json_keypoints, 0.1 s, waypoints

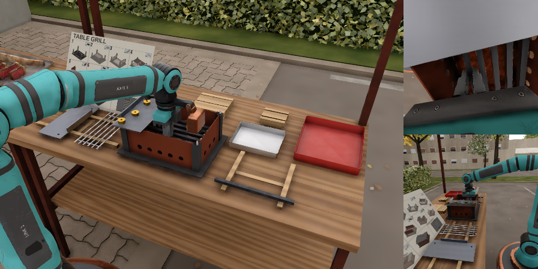R 575 0 80, 0 0 -100, 96 26 0, 12. Base. Camera -106 -711 796, 62 52 -59, 64 -77 0
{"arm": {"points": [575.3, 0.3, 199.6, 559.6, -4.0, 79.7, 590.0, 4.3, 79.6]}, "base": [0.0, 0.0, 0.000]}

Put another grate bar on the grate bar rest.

{"arm": {"points": [575.0, 0.4, 203.0, 564.9, -2.8, 83.1, 584.7, 2.8, 83.0]}, "base": [0.2, 0.0, 0.000]}
